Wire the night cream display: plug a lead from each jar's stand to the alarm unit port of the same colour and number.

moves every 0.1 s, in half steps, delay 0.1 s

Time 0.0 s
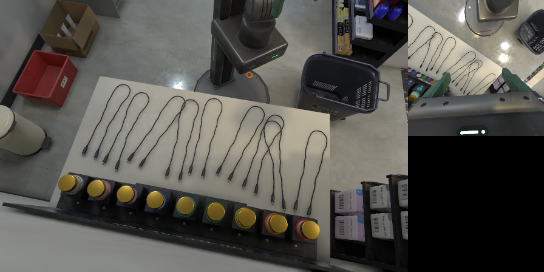C569 R556609378500600500588500548110e555564470

hold
B500495500
B500482500
B500466500
B500455500
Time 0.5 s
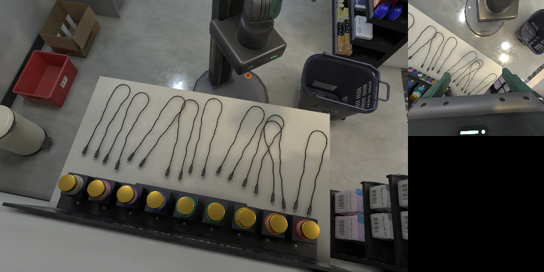C569 R553609376500600500588501548110e553564468

B501452500
B501458500
B500472500
hold
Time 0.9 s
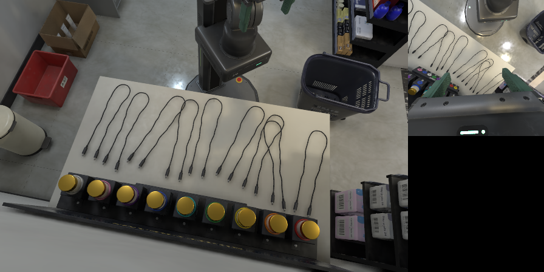C569 R535609366500600500588500548110e536564459

hold
hold
hold
hold
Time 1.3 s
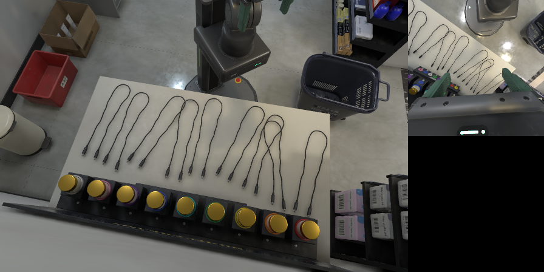C569 R535609367500600500588500548110e534564458

hold
hold
hold
R500502500
R500510500e500510500
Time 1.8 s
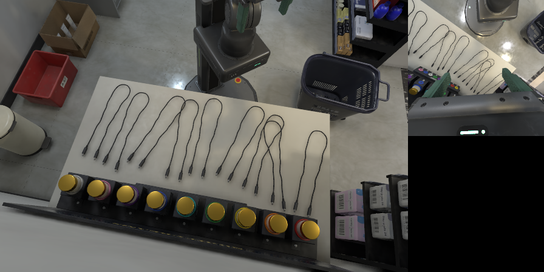C569 R535609366500600500588500548110e534564458

R500522500e500522500
R502532500e500534500
R502540500e500540500
R500548500e500542502
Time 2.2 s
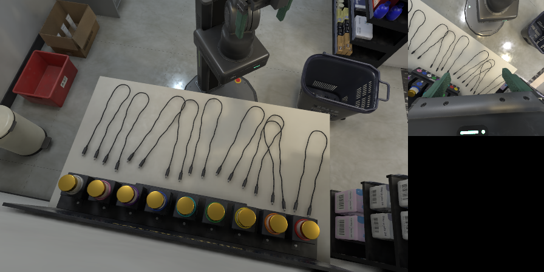C569 R535615366500600500588500548110e534568458

R500550502e500542502
R500546502e500542502
R502542500e500542500
R500542500e500542500
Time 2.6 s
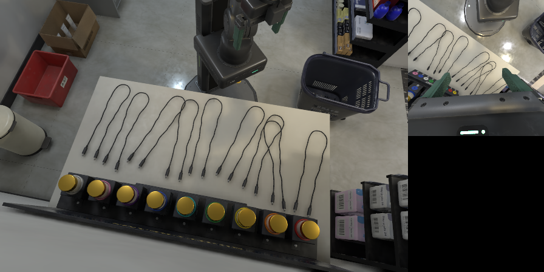C569 R534626366500600500588500548110e534577458

R500542500e500542500
R500538500e500542500
R502540500e500542500
R502542500e500542500
